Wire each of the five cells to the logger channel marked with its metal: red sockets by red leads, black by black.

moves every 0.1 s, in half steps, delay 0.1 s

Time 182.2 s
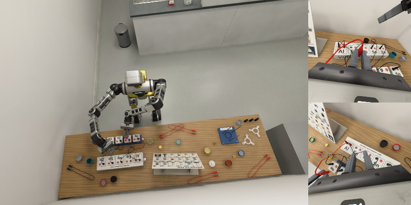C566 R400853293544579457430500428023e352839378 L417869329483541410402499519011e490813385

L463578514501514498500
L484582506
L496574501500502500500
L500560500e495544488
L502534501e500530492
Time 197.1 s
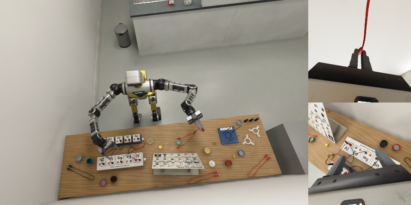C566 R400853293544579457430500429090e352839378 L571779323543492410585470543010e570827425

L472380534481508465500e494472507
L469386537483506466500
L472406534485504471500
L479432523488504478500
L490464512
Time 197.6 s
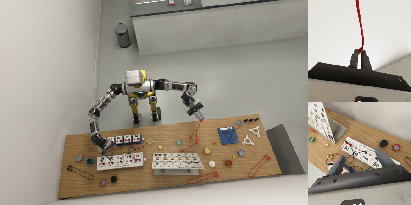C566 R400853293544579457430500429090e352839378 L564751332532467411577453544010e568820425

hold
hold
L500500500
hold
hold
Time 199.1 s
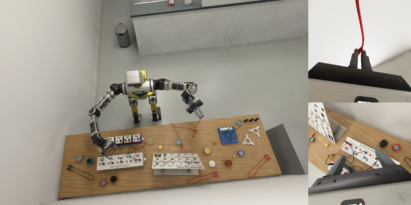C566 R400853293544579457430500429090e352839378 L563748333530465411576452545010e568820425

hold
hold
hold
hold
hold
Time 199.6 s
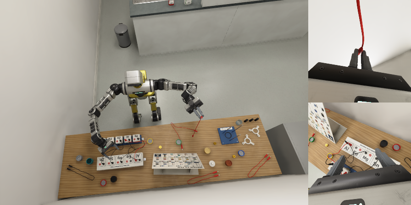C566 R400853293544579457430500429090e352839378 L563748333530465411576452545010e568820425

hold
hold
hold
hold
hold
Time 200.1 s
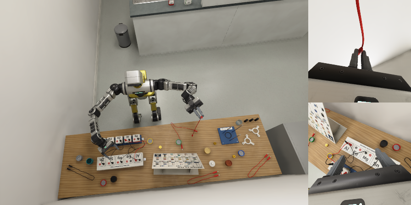C566 R400853293544579457430500429090e352839378 L563748333530465411576452545010e568820425

hold
hold
hold
hold
hold
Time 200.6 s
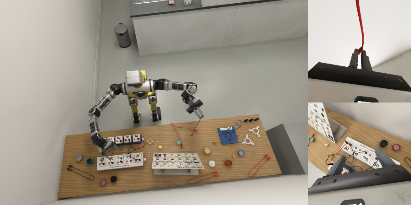C566 R400853293544579457430500429090e352839378 L563748333530465411576452545010e568820425

hold
hold
hold
hold
hold
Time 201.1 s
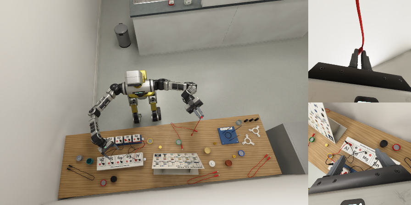C566 R400853293544579457430500429090e352839378 L563748333530465411576452545010e568820425

hold
hold
hold
hold
hold
hold
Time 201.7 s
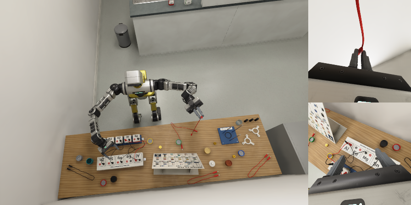C566 R400853293544579457430500429090e352839378 L563748333530465411576452545010e568820425

hold
hold
hold
L471488498498504493500
L440474498496506486500
L409460497495510482500
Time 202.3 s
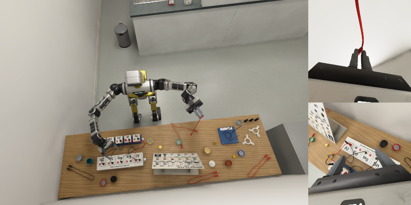C566 R401853293544579457430500429090e352839378 L559746332527463411575450544010e567819424

L390454498494512477500e475468476
L378454499494514476500e472464475
L373460499494514476500e468464472
L370468503494514477500e466466472
L370476505496514478500e464468473
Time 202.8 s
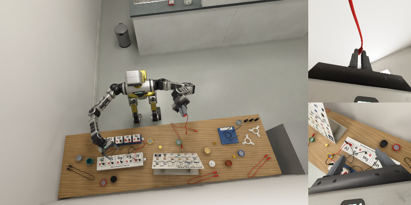C566 R400853293544579457430500429090e352839378 L529735332509455411568438539010e559810417

L369482507495514480500e461468475
L371486509495512480500
L371490515496512478500
L370492519494512477500
L371494522494512477500e454468481
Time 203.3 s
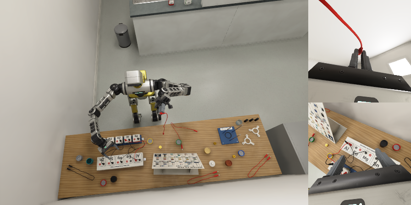C566 R400853293544579457430500429090e352839378 L495731335489451413559427534010e548802410

L378496520495510480500e452466484
L401498518497508482500e460474489
L428500513497506487500e469482491
L463500506498504493500
L487498503
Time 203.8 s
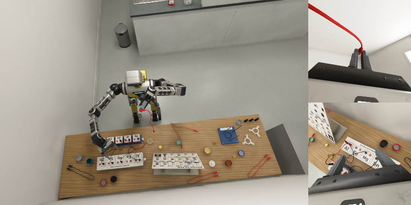C566 R400853293544579457430500429090e352839378 L468730340475451417549420533010e539796407

L499500502
hold
hold
hold
hold
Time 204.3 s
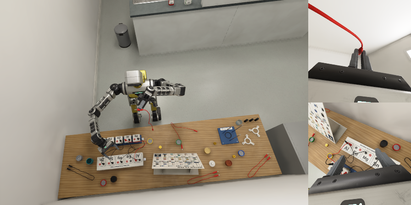C566 R400853293544579457430500429090e352839378 L468730340475450417549420533010e539796407

R504500501
R519502505500496500500
R548506516499492502500
R579510531499488502500
R605514546499486502500
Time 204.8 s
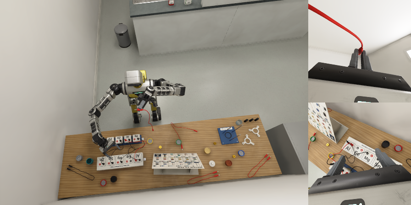C566 R407854295545579459433499426090e354840377 L468730340475450417549420533010e539796407

R623518564499482502500
R635520582498480501500
R638520599498478499500
R632522614501476498500
R621520622501474496500
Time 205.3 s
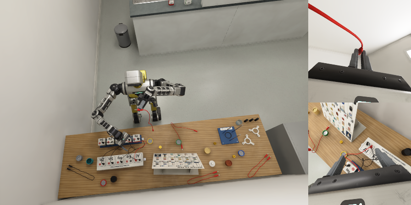C566 R441859316551579466447498415090e360844373 L468730340475450417549420533010e539796407

R602520623499476496500
R582516615499478496500
R562512598502482494500
R541508574504486495500
R524504546
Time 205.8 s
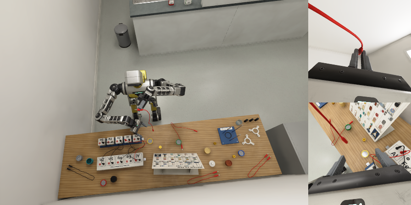C566 R464863345559577476464499407090e366848371 L468730340475450417549420533010e539796407

R510502522501496498500
R502502507500498500500
R498500499
hold
hold
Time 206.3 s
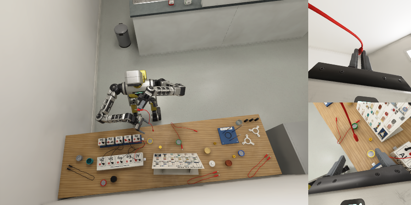C566 R466863349560577478466500406090e367848371 L468730340475450417549420533010e539796407

hold
R521508493498500499470
R541516489499500498460
R549518487499500498460
R546514486499500498486
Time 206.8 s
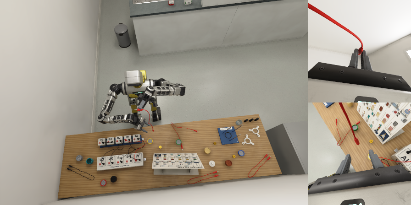C566 R473866347561576478466500406045e372849369 L468730340475450417549420533010e539796407

R542510485
R539506486
R537504488
R532502488
R521502491
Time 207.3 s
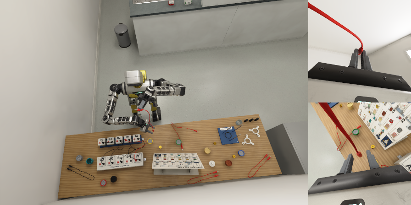C566 R483868344562575478466500406040e382849367 L468730340475450417549420533010e539796407

hold
hold
hold
hold
R500500500500500500460
hold
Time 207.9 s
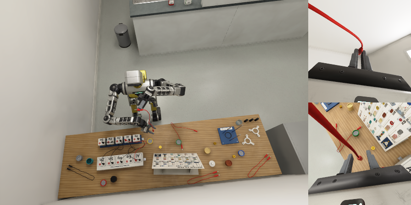C566 R484868343562575477466499406023e383849367 L468730340475450417549420533010e539796407

hold
hold
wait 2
R473498478500506500500 L477512479501498498500
R442496455500514500500 L454526458501498496500
R417496435500522500500e441494510 L434534440505494491500
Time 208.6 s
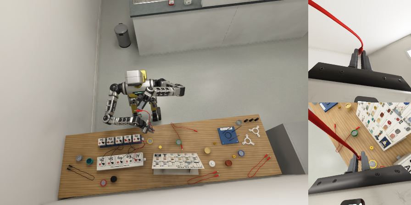C566 R479867339561575474462499408010e379850368 L463733336475451417548419533010e535796404

R408496430500524500500e438494514 L434534433507492490500
R404492427500524500500e439492516 L441534436508490486500
R402494427502526501500 L448540435509488482500
R403494425502526501500 L455544437512486479500
R404494427500526500500 L459546439513484477500
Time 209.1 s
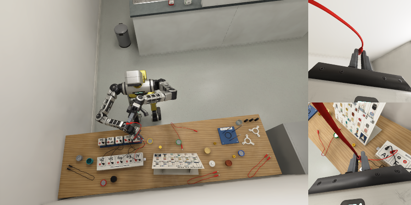C566 R453866320553576462442500419010e363848372 L448743319477461411532410531010e519795397

R402494427500526500500 L465546440514484473500
R402494427499526502500 L471546442516484471500
R403494425499524502500 L478540444517486469500
R402492427500524500500 L482534447518488468500
R402494427500526500500 L485536450518488468500
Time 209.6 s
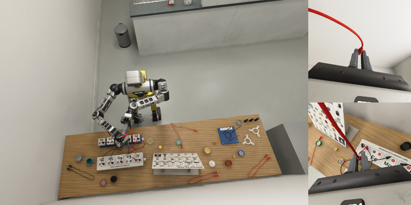C566 R427864300543576451425500434010e356848375 L441754304482480404503402520010e503794396

R404496427500526500500e491486504 L486542453516488467500
R406502430500524500500 L490554454516490467500
R409510433498524499500 L492568456516492467500
R421532440498522501500 L499588466516494467500
R436552453499518502500 L509606476515494469500
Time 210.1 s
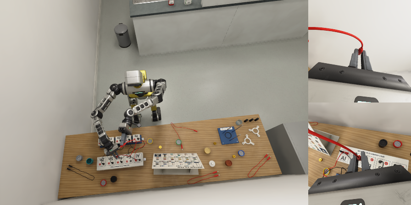C566 R403867282532576443412500452010e355847376 L438770292487499401472404505010e493799392

R459572470500512500500 L526622489514496473500
R478584483500506500500 L535634502513498477500e570510489
R490592493 L539634509512498480500
R497590497 L536626512511498482500
R500582500e498528506 L526608510508498488500
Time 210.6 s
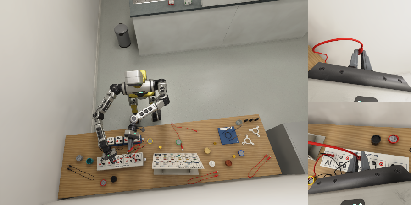C566 R396889278528576441410500457010e355856377 L446803292491511401452412494010e509803389

R502568501 L517584507504500493500
R499540502 L507546504
L502516501
hold
hold
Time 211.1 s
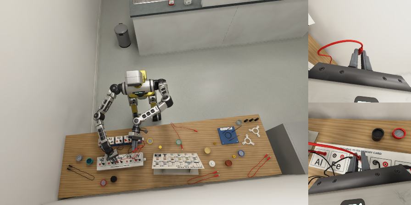C566 R396898278528576441410500457010e355859378 L448815293491513401450414493010e513806388

hold
hold
hold
L500500500
hold
R500508500
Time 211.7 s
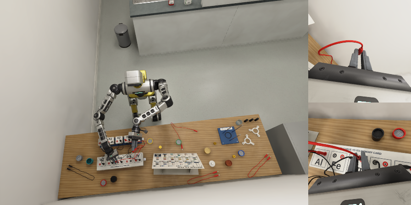C566 R396898278528576441410500457010e355859378 L448815293491513401450414493010e513806388

R500522500502500501500
R500528500
R502524501
R502518501
R500516500502498501500
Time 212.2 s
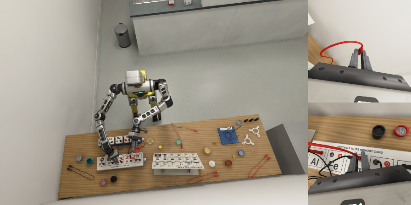C566 R396903278528576442410500457010e356862378 L448815293491513401450414493010e513806388

R500514500
R500512500500500500500
R500508500
hold
hold
